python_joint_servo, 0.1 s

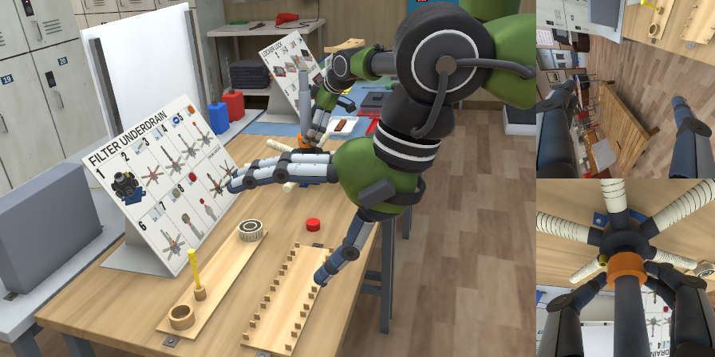R joints 46 -4 86 3 -35 -144, 445 -503 128, 45 15 -88, -30 96 1, 45, tips 0 -30 145, 12 32 146, -12 31 147. L joints 1 -40 140 0 -84 -1, 356 224 315, 83 1 -56, -56 0 -83, 126, tips 0 75 145, 12 -74 147, -12 -74 147. Torso joints 824. Base. Camera 257 630 590, 24 -86 -45, -97 -22 -10
right.servo_j([0.796, -0.067, 1.499, 0.059, -0.608, -2.514])
right.gripper.move(0.045)
right.move_thumb(0.000, -0.030, 0.145)
right.move_index(0.012, 0.032, 0.146)
right.move_middle(-0.012, 0.031, 0.147)
left.servo_j([0.016, -0.703, 2.452, 0.001, -1.469, -0.011])
left.gripper.move(0.126)
left.move_thumb(0.000, 0.075, 0.145)
left.move_index(0.012, -0.074, 0.147)
left.move_middle(-0.012, -0.074, 0.147)
torso.move(0.824)
base.move(0.000, 0.000, 0.000)

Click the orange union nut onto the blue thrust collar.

right.servo_j([0.784, -0.070, 1.501, 0.002, -0.611, -2.440])
right.gripper.move(0.030)
right.move_thumb(0.000, -0.008, 0.139)
right.move_index(0.012, 0.010, 0.140)
right.move_middle(-0.012, 0.010, 0.141)
left.servo_j([0.014, -0.703, 2.454, 0.000, -1.471, -0.009])
